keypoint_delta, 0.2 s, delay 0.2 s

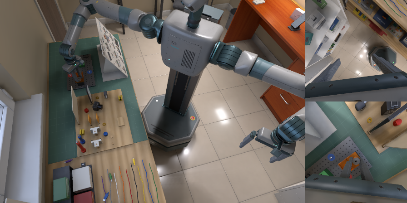R -473 1085 881, 0 100 0, -49 0 -87, 28. L 519 839 281, 0 100 0, -87 0 48, 128. Base. Camera 1928, 4 84 54, 100 -5 0

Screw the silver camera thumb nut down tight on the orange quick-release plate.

R501501499518500459480500544 L500500500 B500500500
